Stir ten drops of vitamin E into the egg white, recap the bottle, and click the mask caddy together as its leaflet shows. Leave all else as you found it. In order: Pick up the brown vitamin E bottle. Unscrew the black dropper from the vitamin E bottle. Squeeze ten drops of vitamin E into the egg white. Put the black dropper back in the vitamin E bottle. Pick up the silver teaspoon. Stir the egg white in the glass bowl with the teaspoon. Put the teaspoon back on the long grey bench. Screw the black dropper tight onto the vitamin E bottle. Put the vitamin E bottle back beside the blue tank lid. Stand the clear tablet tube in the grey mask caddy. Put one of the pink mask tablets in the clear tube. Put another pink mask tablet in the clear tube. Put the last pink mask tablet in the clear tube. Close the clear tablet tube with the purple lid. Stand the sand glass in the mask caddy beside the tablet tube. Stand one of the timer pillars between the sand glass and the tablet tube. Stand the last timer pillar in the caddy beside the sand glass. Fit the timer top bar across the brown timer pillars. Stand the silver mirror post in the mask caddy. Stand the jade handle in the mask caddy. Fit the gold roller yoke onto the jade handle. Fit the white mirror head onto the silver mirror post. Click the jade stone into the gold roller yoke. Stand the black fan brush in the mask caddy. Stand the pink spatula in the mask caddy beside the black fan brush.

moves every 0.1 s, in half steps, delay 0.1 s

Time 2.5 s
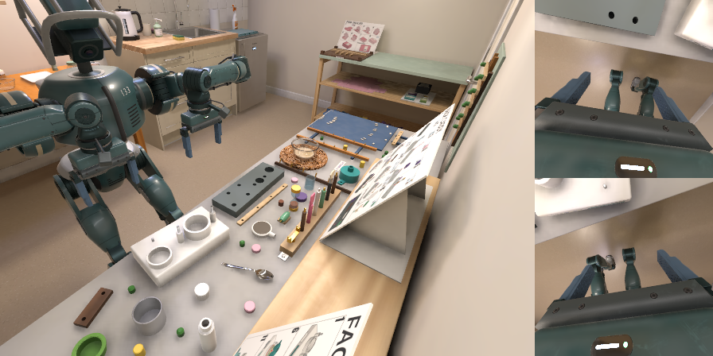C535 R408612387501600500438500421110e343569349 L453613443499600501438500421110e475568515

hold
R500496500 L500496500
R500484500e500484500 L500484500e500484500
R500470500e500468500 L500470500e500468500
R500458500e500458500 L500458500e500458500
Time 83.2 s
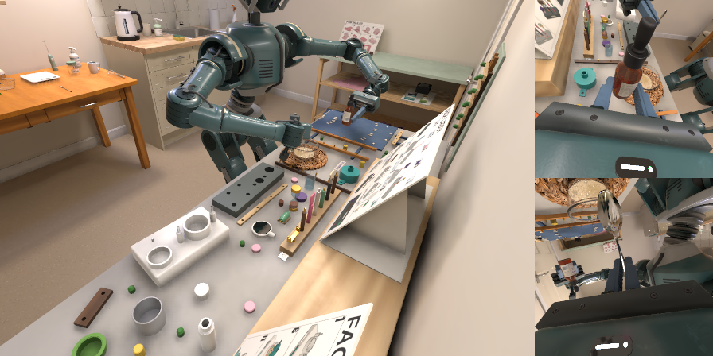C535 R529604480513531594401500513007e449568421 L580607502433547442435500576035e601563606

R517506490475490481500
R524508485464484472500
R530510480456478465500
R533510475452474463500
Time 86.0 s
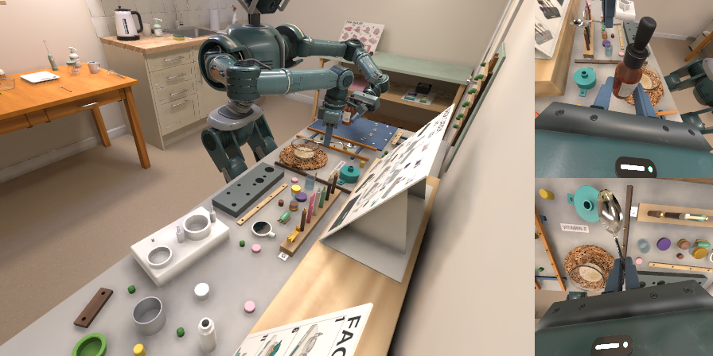C535 R555609458500600499471499404007e487552425 L580607502433547442435500576035e601563606

B500495500
B500491500
B500488500
B500486500
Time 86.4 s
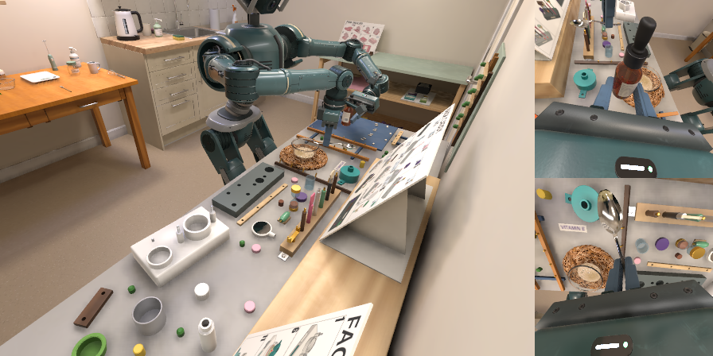C535 R554609456500600499471499404007e486552423 L578607501433547442435500576035e600563604

B500484500
B500482500
B500479500
B500476500
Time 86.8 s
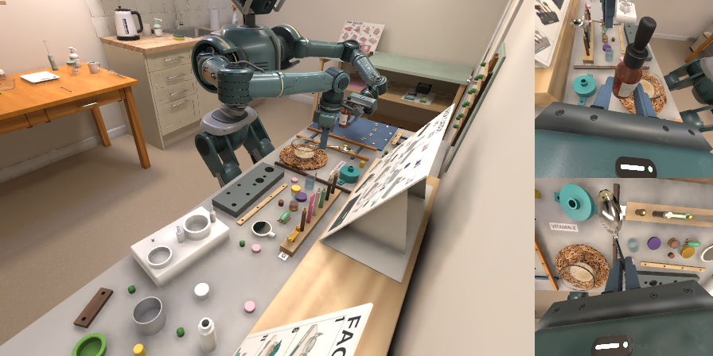C535 R550609450500600499471499404007e482552418 L574607495433547442435500576035e596563599

B500474501
B500473501
B500471500
B499469500
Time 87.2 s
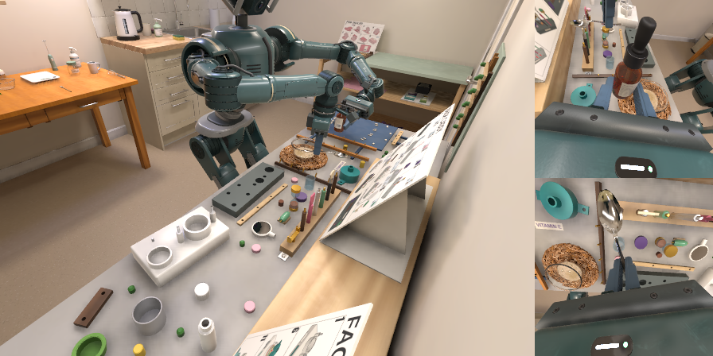C535 R544609441500600499472499404007e476552408 L568607486433547442435500576035e590563590

B500467500
B500465500
L502500499 B500464500
B500464501
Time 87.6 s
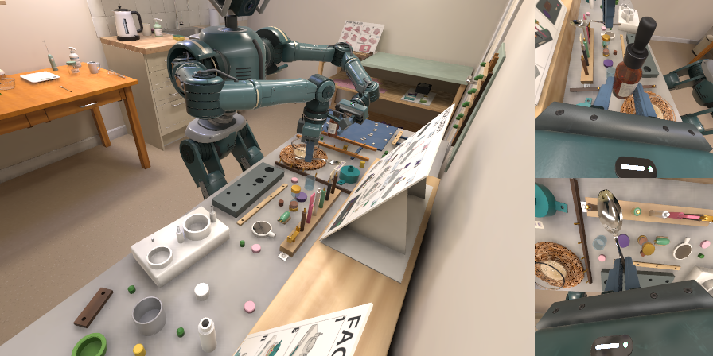C535 R535609429500600499472499404007e468552396 L560607474433547442435500576035e581563577

B500463501
B500462500
B500461500
B500461500
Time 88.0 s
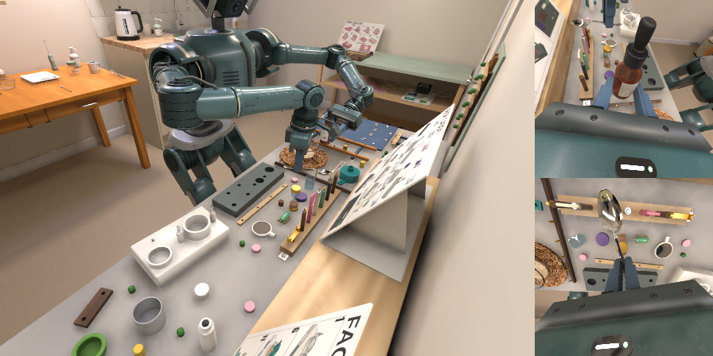C535 R526609415500600499472499404007e459552382 L551607460433547442434500575035e572563564

B500462500
B500462500
B500462501
B500462501
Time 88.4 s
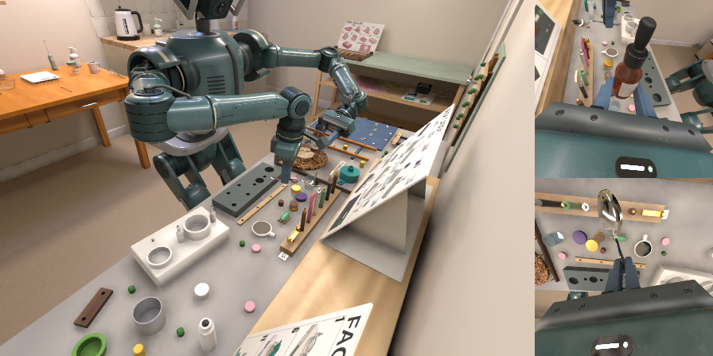C535 R517609401500600499472499404007e449552368 L541607446433547442434500575035e562563549

B500463500
B500464500
B500465500
B500466500
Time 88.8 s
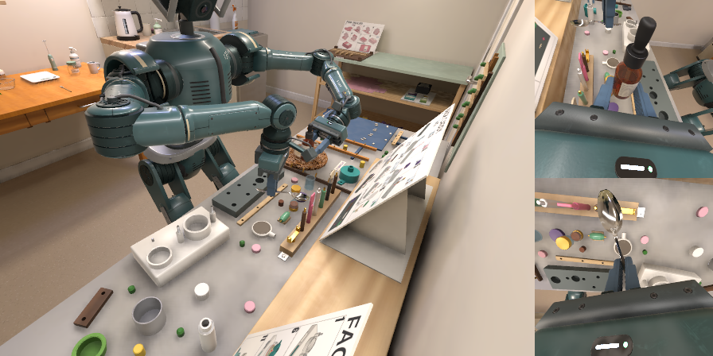C535 R507610387500600499472499404007e440552354 L532607432434547442434500575035e553563536

B500468500
B500470501
R501500502 B500472501
B500474500
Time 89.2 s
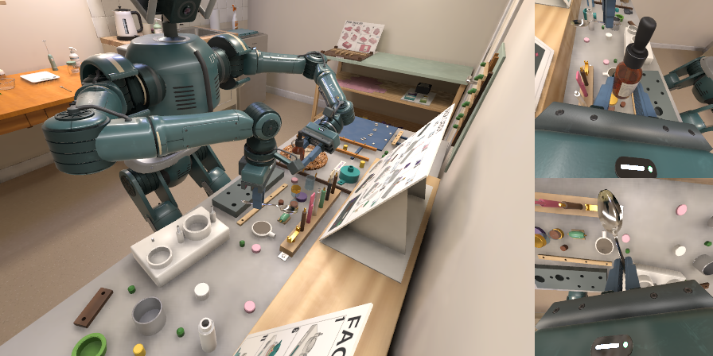C535 R499609375500600499472499404007e432552342 L524607420434547442434500575035e545563524

B500475500
B500478500
B500480500
B500483500
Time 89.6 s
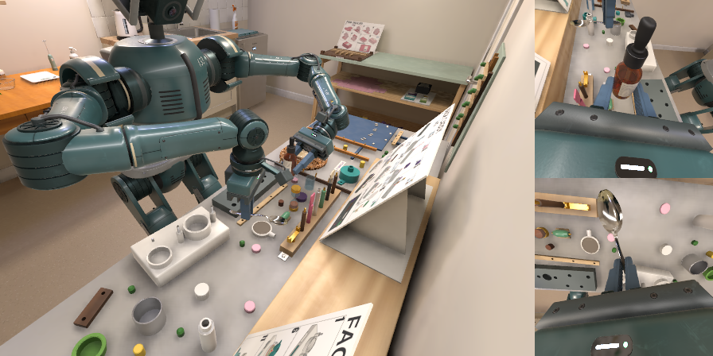C535 R493610366500600499472499404007e426552333 L518607411434547442434500575035e539563515

B500486500
B500488500
B500491500
B500494500
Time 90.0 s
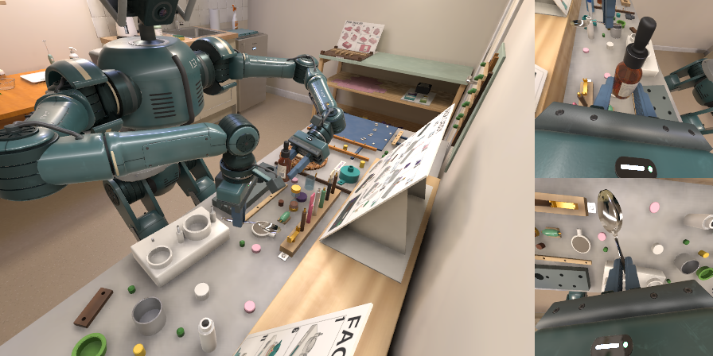C535 R490610361500600499472499404007e422552328 L514607405434547442434500575035e535563509

B500496500
hold
hold
hold
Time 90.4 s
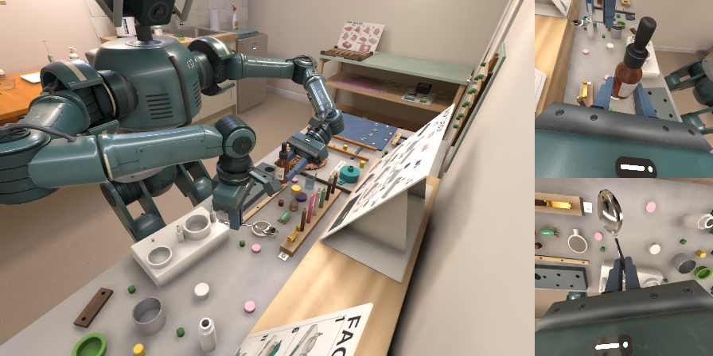C535 R489610359500600499472499404007e421552326 L513607404434547442434500575035e534563508

R501516502
R502536503
R505562506
R506584508
